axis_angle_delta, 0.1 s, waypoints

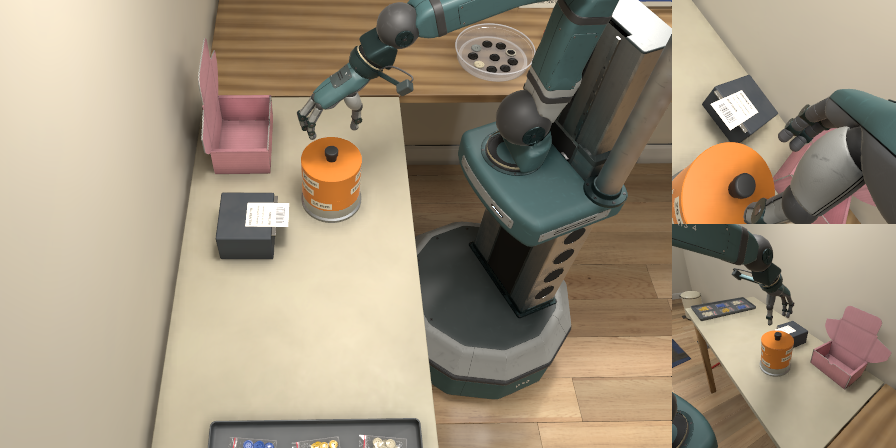R 468 -68 1025, 1 -4 -100, 99 -15 1, 68, tips 15 5 125, 21 88 125, 4 89 125. Base. Camera 824 740 1904, -25 -54 -80, -92 40 1

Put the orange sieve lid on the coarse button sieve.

done
